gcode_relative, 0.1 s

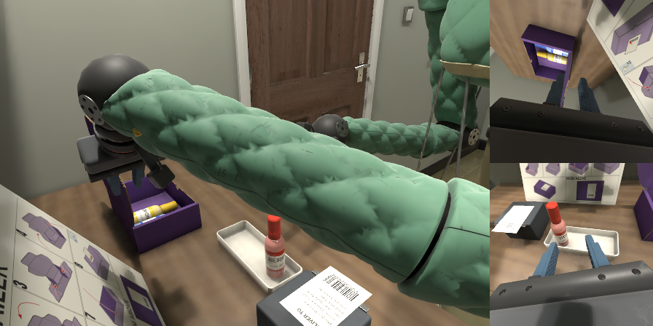R 549 -106 109, 79 43 -44, 52 -85 10, 48. L 837 -134 212, 12 -56 -82, 97 25 -2, 26. Base. Camera 804 375 451, -31 -85 -42, -93 36 -6

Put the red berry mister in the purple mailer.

T1 G91 G1 X3.4 Y13.4 Z-5.1 A0.5 B0.0 C-0.2 S47.8
T2 G91 G1 X0.0 Y0.8 Z0.1
